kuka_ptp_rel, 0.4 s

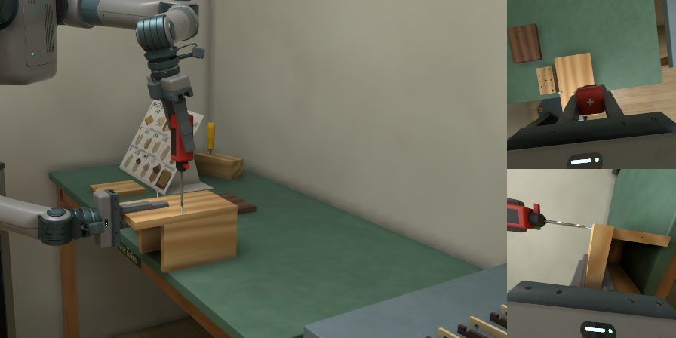R joints -20 2 11 103 102 -49 -9, 482 -166 129, 79 61 0, 0 0 -100, 18. L joints 86 -16 -95 76 76 -95 130, 544 -209 307, 21 16 -97, 61 -79 0, 42. Torso joints 880. Base. Camera 812 -1563 599, -8 97 -25, 100 9 3

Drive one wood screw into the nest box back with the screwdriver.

R: GRIP(0.0)
L: PTP_REL {A1 0.51, A2 0.14, A3 0.47, A4 0.34, A5 0.38, A6 -0.46, A7 0.05}
L: GRIP(31.8)
